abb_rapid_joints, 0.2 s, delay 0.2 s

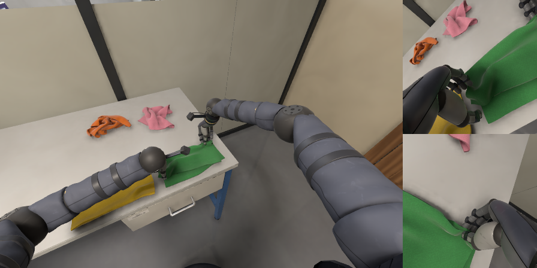R joints 81 15 -110 47 98 -52 21, 663 -126 827, -38 -1 -92, 90 21 -37, 2, tips 17 40 124, 24 58 126, 4 57 126, -12 51 122, -27 53 110. L joints 49 27 -71 107 22 -93 80, 514 79 853, -6 -2 -100, -97 -22 6, 53, tips 15 -15 125, 21 -83 125, 4 -83 125, -13 -80 122, -28 -82 110. Torso joints 713. Base. Head -10 45. Camera 130 -14 1427, 70 -12 -71, -17 -98 0
T_ROB_R: MoveAbsJ [81.4,15.3,-110.3,46.8,98.3,-52.3,20.8], vmax, fine, tool0;
T_ROB_R: g_MoveTo 2.4;
T_ROB_R: Set_thumb [17.3,40.3,124.1];
T_ROB_R: Set_index [24.3,58.0,126.0];
T_ROB_R: Set_middle [3.7,57.4,125.7];
T_ROB_R: Set_ring [-12.4,50.9,121.8];
T_ROB_R: Set_little [-27.3,53.0,109.6];
T_ROB_L: MoveAbsJ [49.4,27.2,-70.5,106.8,22.2,-93.2,80.3], vmax, fine, tool0;
T_ROB_L: g_MoveTo 53.3;
T_ROB_L: Set_thumb [14.8,-14.8,124.6];
T_ROB_L: Set_index [21.2,-83.1,125.0];
T_ROB_L: Set_middle [4.0,-83.2,124.7];
T_ROB_L: Set_ring [-12.8,-80.0,121.8];
T_ROB_L: Set_little [-27.5,-82.2,109.8];
Set_torso [713.1];
Set_base [0.0,0.0,0.0];
Set_head [-10.0,45.0];

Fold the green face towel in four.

T_ROB_R: MoveAbsJ [81.4,15.2,-110.2,46.7,98.3,-52.4,20.7], vmax, fine, tool0;
T_ROB_R: g_MoveTo 0.0;
T_ROB_R: Set_thumb [19.5,71.0,108.7];
T_ROB_R: Set_index [19.6,39.9,118.2];
T_ROB_R: Set_middle [4.6,48.6,121.4];
T_ROB_R: Set_ring [-12.4,50.8,121.8];
T_ROB_R: Set_little [-27.2,53.0,109.6];
T_ROB_L: MoveAbsJ [49.7,26.9,-69.4,107.0,25.1,-94.7,79.7], vmax, fine, tool0;
T_ROB_L: g_MoveTo 66.5;
T_ROB_L: Set_thumb [14.7,-6.4,124.6];
T_ROB_L: Set_index [21.2,-87.6,125.3];
T_ROB_L: Set_middle [4.0,-87.9,124.8];
T_ROB_L: Set_ring [-12.8,-88.3,121.9];
T_ROB_L: Set_little [-27.5,-88.2,109.5];
